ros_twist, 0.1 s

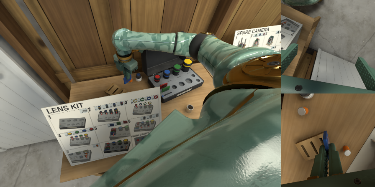R 477 -299 955, 2 0 -100, -99 -10 -2, 5. L 363 268 1127, -1 1 -100, 30 95 0, 110. Base. Head -42 55. Camera 95 -48 1444, 43 -38 -82, -67 -74 0

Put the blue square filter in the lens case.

right_twist: {linear: {x: -0.223, y: -0.179, z: 0.022}, angular: {x: -0.02, y: -0.01, z: -0.28}}
right_gripper: {position: 0.000}
left_twist: {linear: {x: 0.000, y: 0.000, z: 0.000}, angular: {x: 0.00, y: 0.00, z: 0.00}}
left_gripper: {position: 0.110}
cmd_vel: {linear: {x: 0.000, y: 0.000}, angular: {z: 0.00}}
head: {pan: 0.00, tilt: 0.00}
